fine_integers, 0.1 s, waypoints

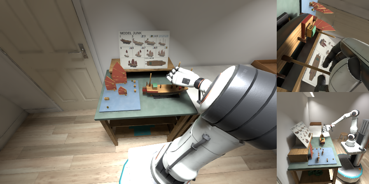R 569 -205 198, 93 -18 -31, 21 97 7, 12, tips 24 43 154, 24 91 157, 9 61 105, -14 58 93, -31 56 85. Base. Head -8 47. Camera 19 144 648, 67 -9 -73, -14 -99 0
56905,-20506,19825,2516,18728,-759,1200,2411,4283,15411,2442,9106,15677,871,6120,10514,-1396,5776,9293,-3056,5561,8484,0,0,0,-1398,8215

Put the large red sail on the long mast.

55259,-20165,20561,2516,18728,-758,1236,2420,4292,15411,2413,9039,15654,862,6153,10564,-1402,5831,9259,-3021,5576,8486,1,-17,0,-1391,8096
